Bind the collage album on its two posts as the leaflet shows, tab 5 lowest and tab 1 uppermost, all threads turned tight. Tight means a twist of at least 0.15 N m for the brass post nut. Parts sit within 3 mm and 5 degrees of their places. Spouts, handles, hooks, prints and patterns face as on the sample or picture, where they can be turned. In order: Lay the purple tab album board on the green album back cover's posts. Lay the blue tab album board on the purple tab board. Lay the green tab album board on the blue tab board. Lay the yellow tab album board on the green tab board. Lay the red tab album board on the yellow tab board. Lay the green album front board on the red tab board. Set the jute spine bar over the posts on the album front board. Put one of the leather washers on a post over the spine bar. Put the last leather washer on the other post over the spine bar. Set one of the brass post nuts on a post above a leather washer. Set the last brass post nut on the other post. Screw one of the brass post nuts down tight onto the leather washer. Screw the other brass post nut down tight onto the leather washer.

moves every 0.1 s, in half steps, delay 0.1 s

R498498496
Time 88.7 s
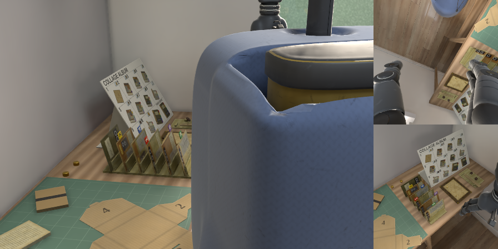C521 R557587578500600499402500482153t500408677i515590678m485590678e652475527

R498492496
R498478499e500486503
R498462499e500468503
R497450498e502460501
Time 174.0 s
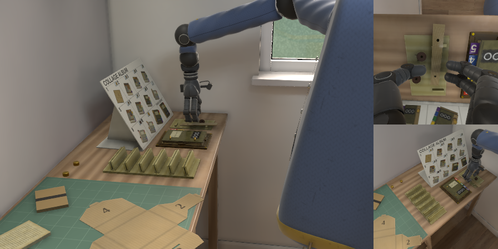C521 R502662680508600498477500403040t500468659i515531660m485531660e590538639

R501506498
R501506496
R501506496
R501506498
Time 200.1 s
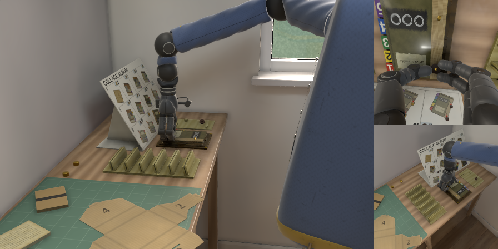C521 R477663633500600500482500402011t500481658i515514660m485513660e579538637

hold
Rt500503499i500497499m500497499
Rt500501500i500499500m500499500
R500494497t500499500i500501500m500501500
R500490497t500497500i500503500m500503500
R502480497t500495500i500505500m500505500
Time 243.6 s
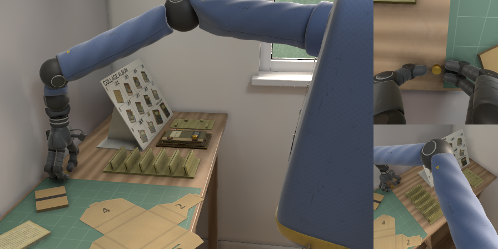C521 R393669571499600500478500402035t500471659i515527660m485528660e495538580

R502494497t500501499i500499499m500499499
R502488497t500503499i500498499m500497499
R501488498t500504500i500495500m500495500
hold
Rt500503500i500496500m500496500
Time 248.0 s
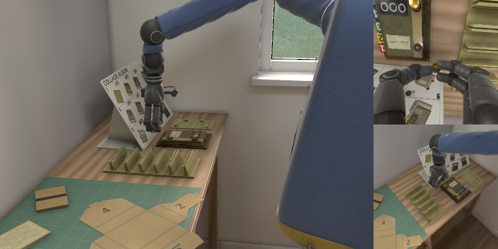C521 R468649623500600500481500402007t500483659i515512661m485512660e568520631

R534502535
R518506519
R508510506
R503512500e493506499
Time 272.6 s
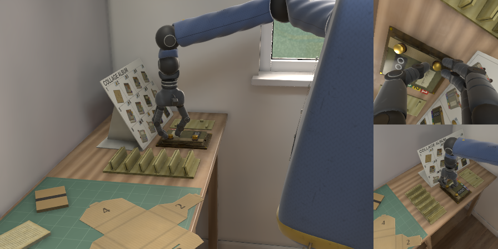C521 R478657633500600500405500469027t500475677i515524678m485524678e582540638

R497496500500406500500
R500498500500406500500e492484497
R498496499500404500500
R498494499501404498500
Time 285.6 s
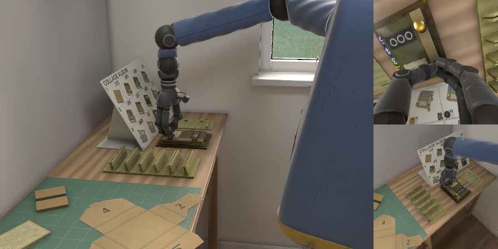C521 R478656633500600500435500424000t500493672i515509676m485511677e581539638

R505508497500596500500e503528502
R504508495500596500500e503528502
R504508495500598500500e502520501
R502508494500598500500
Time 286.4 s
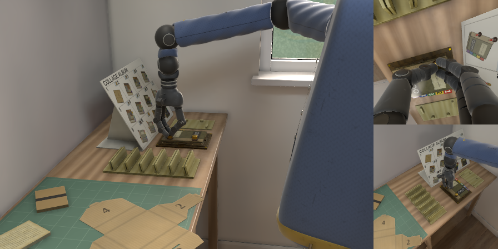C521 R478656632500600500418499557000t500493672i515509676m485511677e583547638

R502506494500570500500t500486504i500511501m500509500
R504506495500516500500t500481505i500515502m500513501
R505504497500464500500t500478506i500517503m500515502
R503500500500428500500t500483503i500513502m500512501e495478496
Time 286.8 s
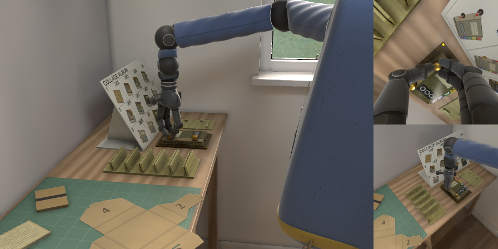C521 R478657632500600501440499580016t500480675i515519677m485519677e583548638

R503494500500410497500t500496500i500504500m500504500
R501492498501404498500t500502500i500499500m500499500
R501494498500404500500e496484499
R502498501500404500500t500503500
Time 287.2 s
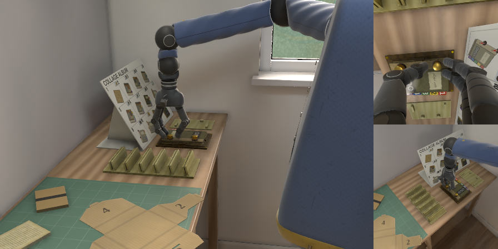C521 R478657632500600500403500524030t500473677i515526678m485525678e583544638

R499496502500404500500
R500500500501404498500e490488497
R497496500501404498500
R498494499500404500500
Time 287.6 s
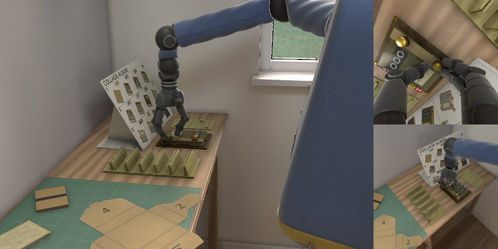C521 R478657633500600500412500452027t500474677i515524678m485524678e582540638

R500494500500406500500e492482497
R500498500501406498500
R497496498501404498500
R497496498500404500500
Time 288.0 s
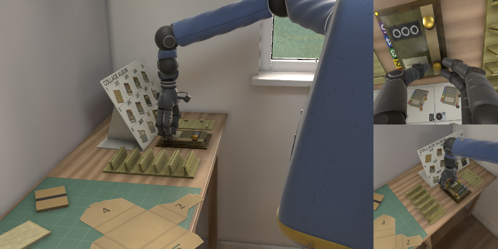C521 R478657634500600500466500406027t500475677i515524678m485524678e580535637

R498498499500404500500e488484496
R497496498500404500500
R498496496501404498500
R499498494501406498500e487482494
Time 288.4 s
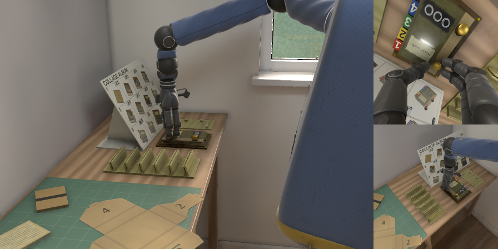C521 R477657634500600500539500408027t500475677i515524678m485524678e579531636

R498496496500406500500
R498496496500404500500
R499496494500404500500e489482494
R499494494500404500500
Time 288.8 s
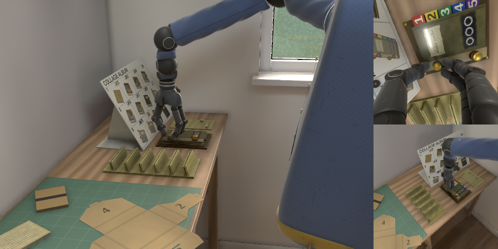C521 R477657633500600500590500457027t500475677i515524678m485524678e577527635

R499496494501404498500e488478493
R502496494501404498500
R502498494500404500500e486478492
R501498496500404500500
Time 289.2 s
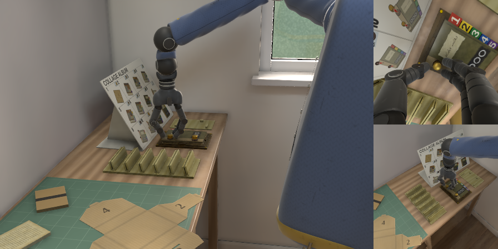C521 R477657632500600500596500529027t500475677i515524678m485524678e574521633

R501496496500404500500t500505500i500495500m500496500
R501496496500404500500t500506500m500495500
R504498495501402498500i500495500m500495500e482474488
R504498495501400498500t500506500i500495500m500495500
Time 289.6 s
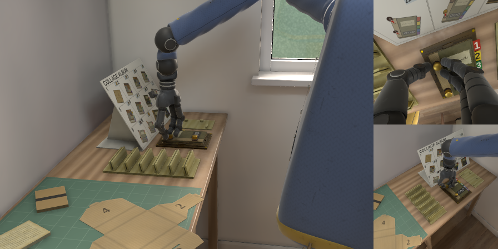C521 R477657632500600500551500586019t500479677i515520678m485521678e572516631

R502496497500402500500t500506500i500495500m500495500
R504498498500434500500t500506500i500495500m500495500
R501498498500474500500t500500499i500494500m500499500
Rt500510496i500493497m500494497
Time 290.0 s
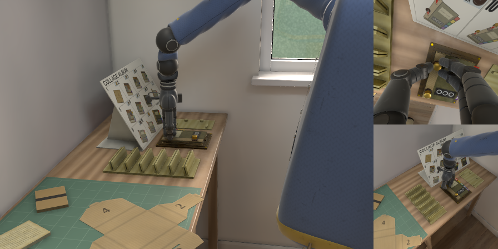C521 R478657632500600500495500600011t500483678i515516679m485516679e570510629

Rt500521489i500485493m500485493
R501498496500502500500t500526487i500483491m500482492
R500496497500516500500t500524488i500484493e501518506
R501498498500534500500t500522490i500486494
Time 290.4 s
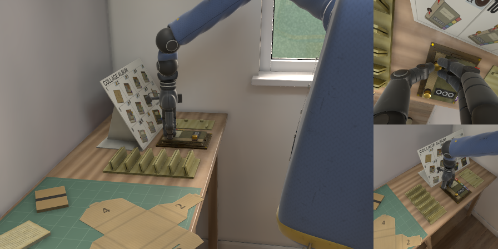C521 R477657632500600500496500600002t500488675i515510675m485514677e570510629

R500506500500560500500t500511495m500486495
R500506500500584500500t500512495i500492496m500485494
R500506500500578500500t500512494i500491495m500484493
R503506500502554501500t500513493
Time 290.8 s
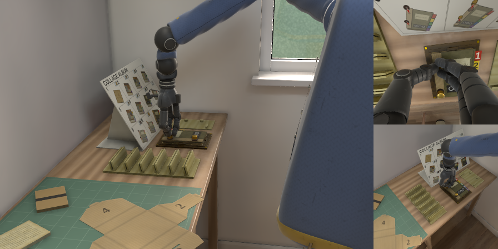C521 R477657632500600500543500590000t500495672i515507675m485514677e571514631

R503508500502540501500i500490495m500483493
R500496497500486500500t500514492m500482492
Rt500515492i500490495m500481492
hold
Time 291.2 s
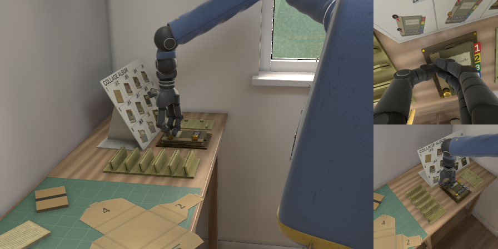C521 R477656632500600500550500587000t500495672i515506675m485514677e572517632

R502498497t500516491i500489494m500480491
hold
R501498498500502500500t500514492i500490495m500482492
R501498498500504500500t500502498i500500499m500492496
R500498497500504500500t500486503i500513502m500505500e501522506
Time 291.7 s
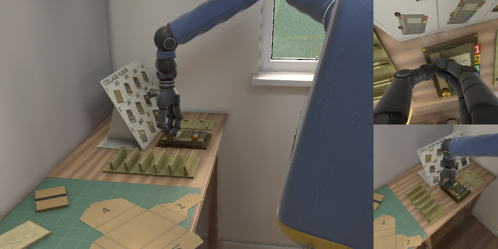C521 R477656632500600500550500587000t500495672i515506675m485514677e572516632

R500498497500504500500t500480505i500518504m500510501e508528509
R501498498t500477505i500520504m500512501e507526508
R501496498500496500500t500486503i500511502m500511502e505522507
R501496496500490500500t500496501i500504501m500504501e505524507
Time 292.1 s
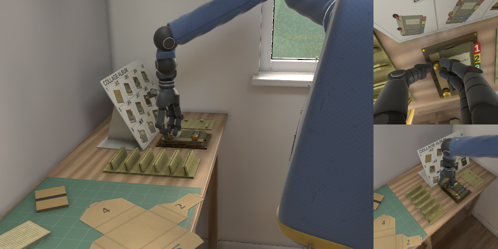C521 R477657632501600499552500585021t500478676i515521678m485521677e574520633

R502496497502484501500e503522505
R502496497502480501500t500502500i500499500m500498500
R502496497500478500500
R501496498500478500500
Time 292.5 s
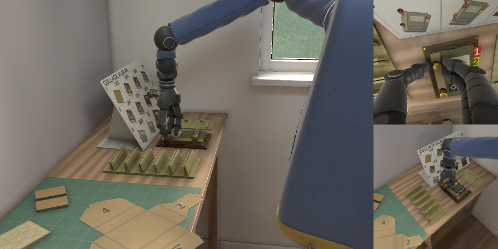C521 R477656632500600500542500591029t500474677i515525678m485525678e576523634

R501498498500480500500
R502500497500480500500
R502500497500478500500
R501498498500478500500t500506500i500495500m500495500
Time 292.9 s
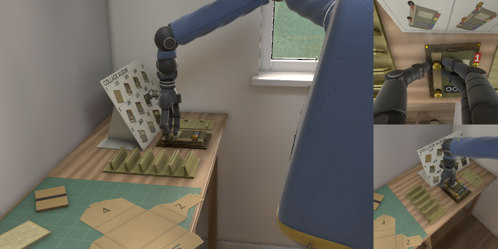C521 R477657632500600500527500596028t500474677i515524678m485524678e575522634

R501498498500478500500
R502500497500478500500t500506500i500495500m500495500
R502502497500478500500t500506500i500495500m500494500
R501500498500484500500t500506500i500495500m500495500
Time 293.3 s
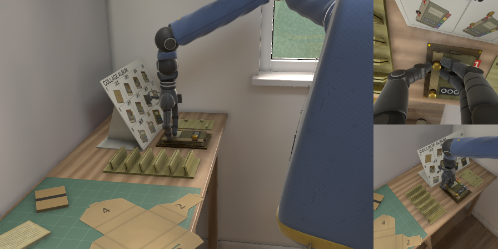C521 R478657632500600499510501600018t500480677i515520678m485520678e575521633

Rt500503500i500495500m500494500
R501498498503498500500t500499500i500499500m500494500
Rt500511495i500492497m500492497
R501496496500500500500t500523489i500484493m500485493
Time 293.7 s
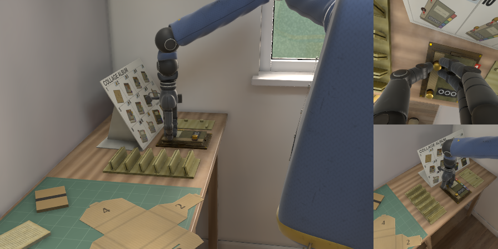C521 R478658632500600500502500600011t500482677i515517679m485515679e575521633

R500496497500506500500t500527486i500481491m500483491
R500496497500520500500t500522489i500484493m500486493
R498496499500532500500t500523489i500482493m500485493
R500498500500534500500t500524488i500481492m500485493
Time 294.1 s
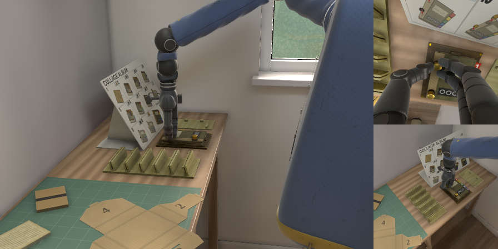C521 R478658632501600500509500600006t500485676i515515678m485512677e575521633

R500498500500534500500t500526487i500480491m500483492
R500498500500536500500t500529485i500478490m500481491
R500496500500536500500t500530484i500477489m500480490
R500496500502534501500
